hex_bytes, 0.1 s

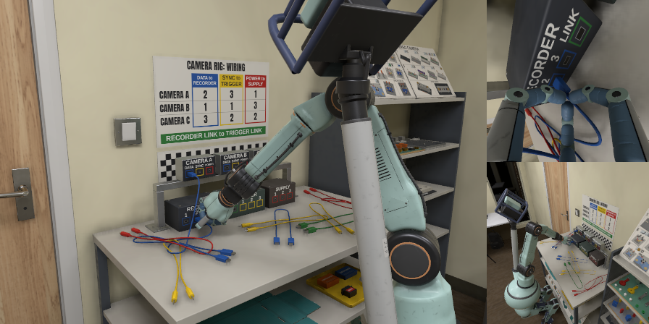R -129 413 1103, -53 66 54, 36 75 -55, 6, tips 0 -12 131, 10 5 132, -10 5 132. Base. Camera 1296, 0 20 98, 100 0 0

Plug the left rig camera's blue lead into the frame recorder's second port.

7FB7EC7C0800800800DDD800800800800800800800800800800800800
